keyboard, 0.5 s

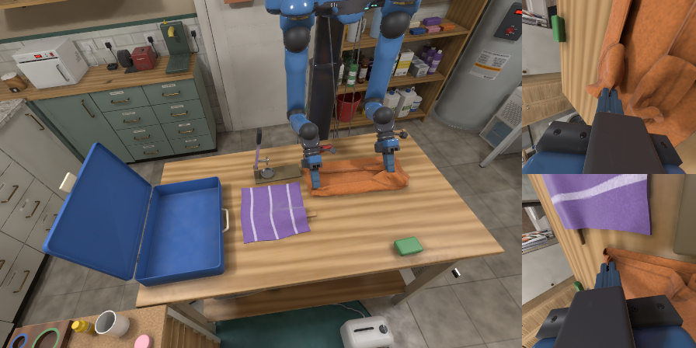R 162 803 618, 9 71 -70, -9 70 70, 3. L 475 790 671, 10 70 -70, -10 71 70, 3. Base. Camera 837, -6 75 65, 100 8 0

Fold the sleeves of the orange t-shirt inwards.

R> a1 f2 w10 x1 L> a3 f3 w27 x3
